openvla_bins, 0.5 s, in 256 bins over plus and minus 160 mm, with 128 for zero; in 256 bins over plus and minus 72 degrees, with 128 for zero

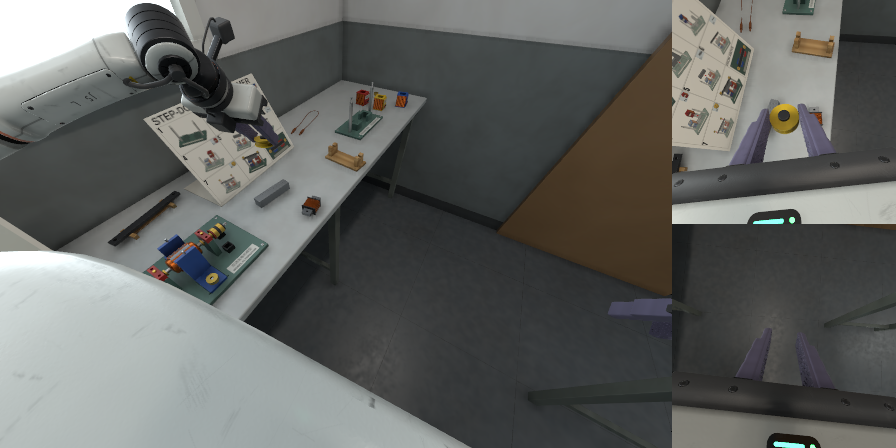R 461 145 338, 24 32 92, 82 44 -37, 38. L -172 -205 529, 14 4 99, 97 19 -15, 43. Base. Head 25 50. Camera 544, 0 -64 -77

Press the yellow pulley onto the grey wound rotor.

128 128 128 128 128 128 75 59 192 149 112 126 130 48 128 128 128 128 128
